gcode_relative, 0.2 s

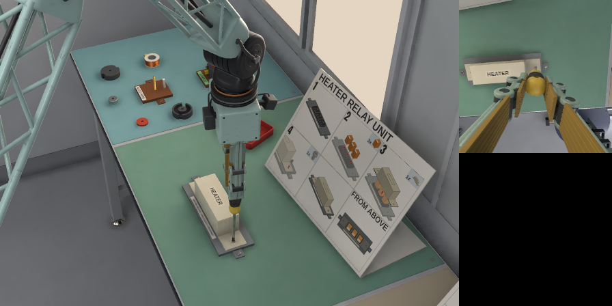R 381 -637 203, 0 0 -100, -98 20 0, 31. Base. Camera -566 -240 1206, 69 -28 -67, -38 -93 0

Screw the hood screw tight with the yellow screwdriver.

G91 G1 X-1.0 Y-0.2 Z0.0 A-0.1 B-0.1 C-17.9 S0.2
